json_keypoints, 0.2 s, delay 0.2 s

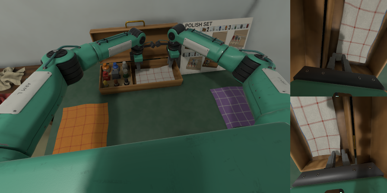R 710 -255 836, 1 0 -100, 100 0 1, 20. L 710 -49 830, -1 0 -100, -100 -1 1, 20. Base. Head -8 58. Camera 126 -11 1413, 52 -7 -85, -14 -99 0
{"right": {"points": [708.8, -255.3, 956.2, 689.6, -254.9, 836.1, 729.6, -255.1, 836.4]}, "left": {"points": [711.4, -49.5, 949.5, 690.2, -49.4, 829.7, 730.0, -48.9, 829.3]}, "base": [0.0, 0.0, 0.000], "head": [-0.139, 1.011]}

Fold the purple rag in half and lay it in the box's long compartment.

{"right": {"points": [681.4, -266.3, 1006.4, 662.5, -266.1, 886.2, 702.5, -266.3, 886.6]}, "left": {"points": [695.6, -49.2, 989.4, 674.4, -49.3, 869.6, 714.2, -48.8, 869.2]}, "base": [0.0, 0.1, 0.000], "head": [-0.141, 1.011]}
